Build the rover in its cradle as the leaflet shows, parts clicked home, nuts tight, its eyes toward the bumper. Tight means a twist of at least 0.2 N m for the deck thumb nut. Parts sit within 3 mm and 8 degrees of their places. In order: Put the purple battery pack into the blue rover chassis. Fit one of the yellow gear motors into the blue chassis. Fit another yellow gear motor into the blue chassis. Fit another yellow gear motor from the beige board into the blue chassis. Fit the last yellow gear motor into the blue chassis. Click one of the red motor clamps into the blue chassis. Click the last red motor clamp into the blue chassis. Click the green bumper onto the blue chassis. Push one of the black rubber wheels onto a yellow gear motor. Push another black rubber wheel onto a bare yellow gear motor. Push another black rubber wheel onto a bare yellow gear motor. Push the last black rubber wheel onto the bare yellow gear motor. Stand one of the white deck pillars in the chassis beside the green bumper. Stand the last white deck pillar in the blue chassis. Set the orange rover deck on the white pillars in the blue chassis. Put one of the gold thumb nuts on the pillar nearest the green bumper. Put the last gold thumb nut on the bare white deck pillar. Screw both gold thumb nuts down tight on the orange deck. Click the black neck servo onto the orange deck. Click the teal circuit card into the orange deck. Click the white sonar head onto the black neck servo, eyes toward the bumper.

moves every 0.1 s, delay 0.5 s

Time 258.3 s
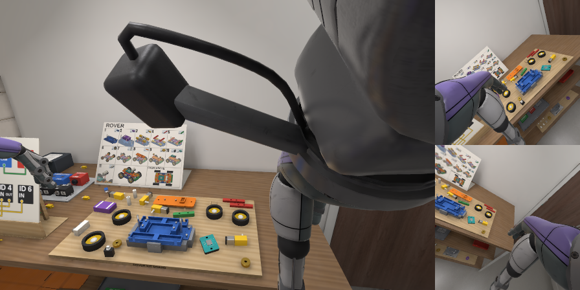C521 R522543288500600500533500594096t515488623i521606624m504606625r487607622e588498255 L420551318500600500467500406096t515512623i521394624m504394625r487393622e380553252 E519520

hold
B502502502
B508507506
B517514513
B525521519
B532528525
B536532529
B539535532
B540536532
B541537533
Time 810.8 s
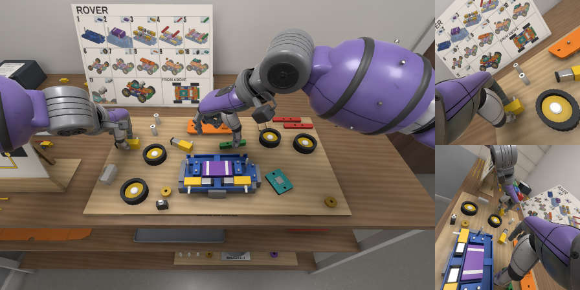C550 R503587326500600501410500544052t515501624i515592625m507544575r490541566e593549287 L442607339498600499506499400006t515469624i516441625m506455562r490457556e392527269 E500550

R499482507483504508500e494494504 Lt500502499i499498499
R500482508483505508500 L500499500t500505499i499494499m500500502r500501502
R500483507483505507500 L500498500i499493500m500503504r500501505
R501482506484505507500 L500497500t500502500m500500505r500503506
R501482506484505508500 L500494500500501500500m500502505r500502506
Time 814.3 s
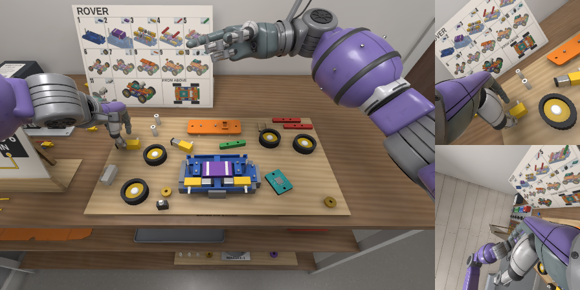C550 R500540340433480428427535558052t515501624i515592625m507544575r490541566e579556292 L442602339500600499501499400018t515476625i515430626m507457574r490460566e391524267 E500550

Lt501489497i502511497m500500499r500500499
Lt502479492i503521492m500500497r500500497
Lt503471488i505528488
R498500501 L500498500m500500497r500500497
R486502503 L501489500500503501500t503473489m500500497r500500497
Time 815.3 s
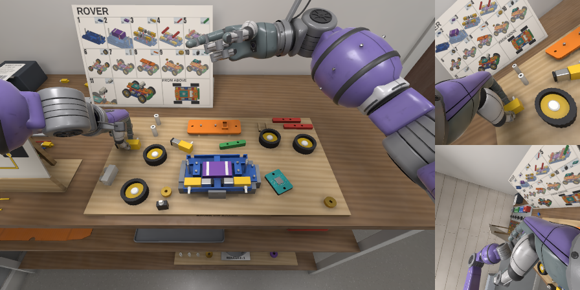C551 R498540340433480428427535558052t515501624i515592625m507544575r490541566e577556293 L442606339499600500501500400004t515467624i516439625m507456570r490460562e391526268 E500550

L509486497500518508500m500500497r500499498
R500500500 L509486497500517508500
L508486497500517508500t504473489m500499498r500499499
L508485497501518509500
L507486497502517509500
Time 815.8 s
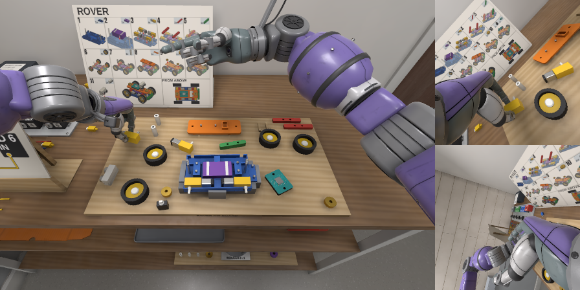C551 R487543340434480428427535558052t515501624i515592625m507544575r490541566e572556294 L445597338487599502474498403004t515467624i516439625m507456566r490459558e391522267 E500550

L507486496503517509500m500499499r499499499
L506485496504517508500
L506485496505517508500e497498495
L506485496506516508500
L505486497506516508500
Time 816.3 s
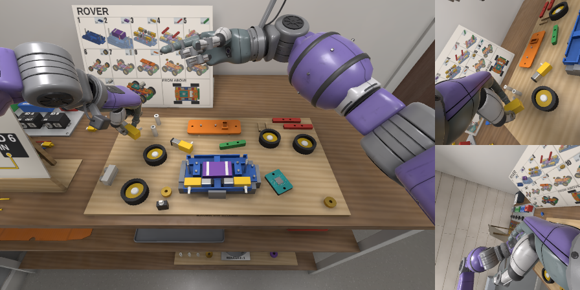C551 R487543340433480428427535558052t515501624i515592625m507544575r490541566e572556294 L449589337473596510446494416005t516467624i516439625m507455563r490458556e392518267 E500550

L506485497507517508500
L505486496506517508500
L505486496506517508500e497499494
L505485496506516508500e496502494
L505485496506516508500
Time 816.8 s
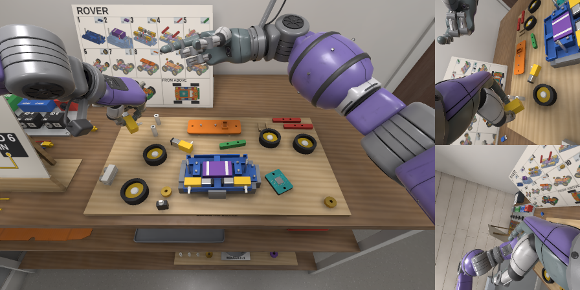C551 R487542340433480428427535558052t515501624i515592625m507544575r490541566e572556294 L452581335465589529424491435005t516467624i516439625m507455563r489457556e391516265 E500550

L505485497506517508500
L505486497506517508500
L504486497507517508500
L504486496506516508500e495503493
L504486497506515508500
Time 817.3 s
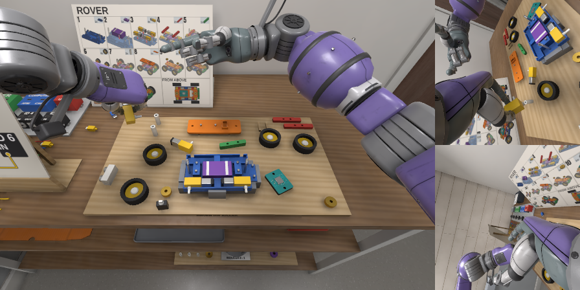C551 R487542340433480428427535558052t515501624i515592625m507544575r490541566e572556294 L454573334464579549410484459005t516467624i516439625m507455563r489457556e389515262 E500550

L502492498504510505500
hold
L500500500
hold
L501499500500501501500
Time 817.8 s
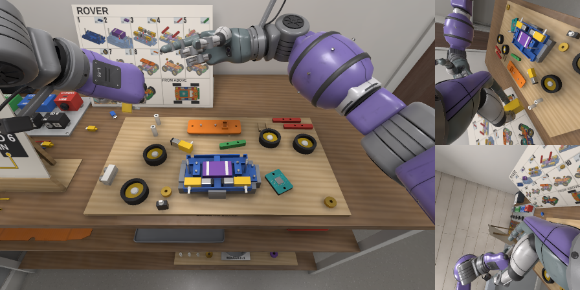C550 R487542340433480428427535558052t515501624i515592625m507544575r490541566e572556294 L457565333471568568405474485005t516467624i516439625m507455563r489457556e387515258 E500550

L502494499502506503500
L503489498505513506500
L503486497506516508500
L503485497506517509500e497502495
L504486497506517508500
L504487497506517508500
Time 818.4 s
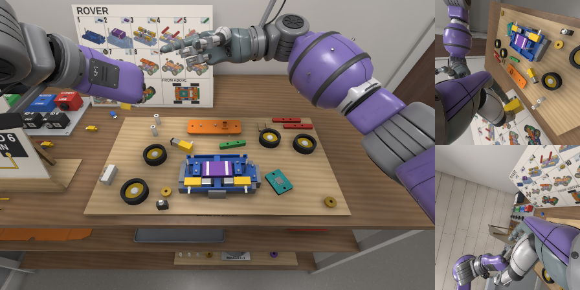C551 R487542340433480428427535558052t515501624i515592625m507544575r490541566e572556294 L457563333473566570405471489005t516467624i516439625m507455563r489457556e387515257 E500550

L503486497507516508500
L503485498507516508500
L504485498506517508500
L504485498506517508500e500503500
L503485498506517508500
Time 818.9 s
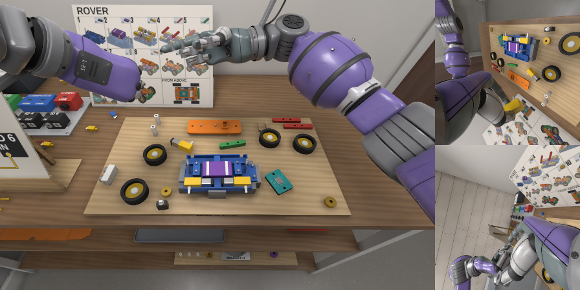C551 R487542340433480428427535558052t515501624i515592625m507544575r490541566e572556294 L460556332487554583410458513005t516467624i516439625m507455563r489457556e386515255 E500550

L502487498506516508500
L503486499507516508500t505473489
L503485499507516508500
L503485499506517509500
L503485498506517509500
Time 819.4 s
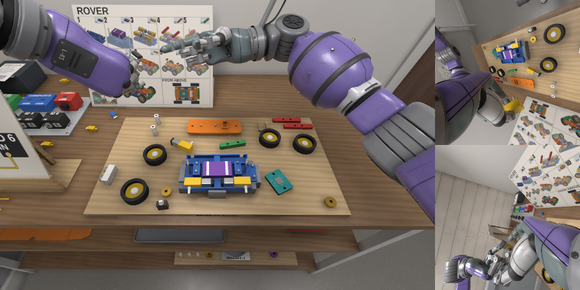C551 R487542340433480428427535558052t515501624i515592625m507544575r490541566e572556294 L462548331504544590423445531005t516467624i516439625m507455563r489457556e385515253 E500550

L504487499507517508500
L505489499507516508500
L505493498508516507500
L507496497509517506500e500498499
L508502497509517505500
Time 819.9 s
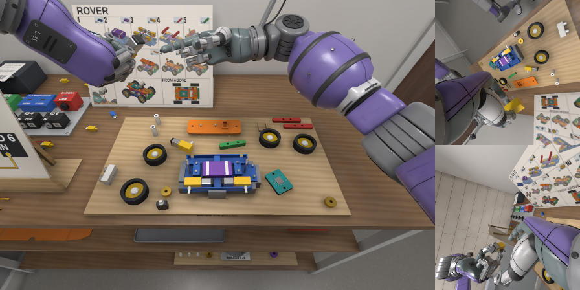C551 R487542340433480428427535558052t515501624i515592625m507544575r490541566e572556294 L464541330525536590443430544005t517467624i516439625m507455563r489457556e385515253 E500550

L509506497510516505500
R500500500 L510509497510515504500
L511509499510515504500
L513508505506510503500t502473489
L515507511503506501500
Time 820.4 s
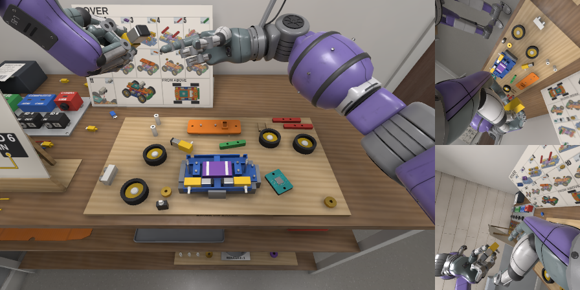C551 R487542340433480428427535558052t515501624i515592625m507544575r490541566e572556294 L468535329549528582470417546005t518467624i516439625m507455563r489457556e386514254 E500550

L510504509501502500500
hold
hold
hold
R504496497505498497500
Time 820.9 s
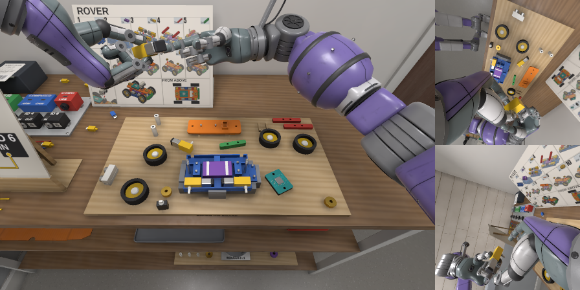C550 R487542340433480428427535558052t515501624i515592625m507544575r490541566e572556294 L474539328565520573485409539005t518467624i516439625m507455563r489457556e386516256 E500550

R507492495511497495500
R509493493515496494500
R508500493516495493500
R507507495517495492500
R505511496517495492500 L500499501500499500500
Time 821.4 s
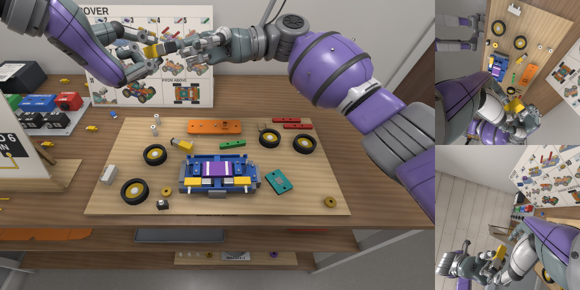C550 R488542340433481428427535558052t515501624i515592625m507544575r490541566e572556295 L477540331567520572486409538005t517467624i516439625m507455563r489457556e387516259 E500550

R504514496517495492500 L500495506496496499500t501474489
R504515496518495492500 L499491511492492498500
R504515496518495492500e505491501 L499491515489488497500
R504516496517495492500 L499495516487486496500
R503516495517495492500 L499503513487485496500
